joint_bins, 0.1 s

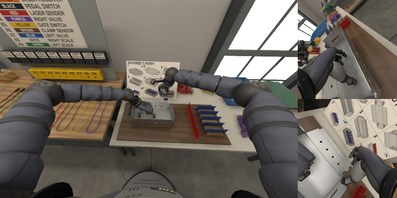R joints 85 23 -97 76 75 -65 38, 606 -79 884, -29 -11 -95, 90 30 -31, 33, tips 15 14 109, 15 80 110, 6 43 74, -10 41 66, -21 39 60. L joints 85 29 -114 89 116 -33 -50, 492 27 816, 1 -1 -100, 1 100 -1, 60, tips 15 6 124, 15 -95 125, 6 -43 74, -10 -40 66, -21 -39 60. Torso joints 684. Base. Camera 124 3 1395, 68 2 -73, 3 -100 0

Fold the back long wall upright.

122 120 129 110 131 128 117 87 128 128 128 128 128 128 128 128 128 128 128 128 128 128 128 128 128 128 128 128 128 128 153 128 128 128 128 128 128 128 128 128 128 128 128 128 128 128 128 128 128 128
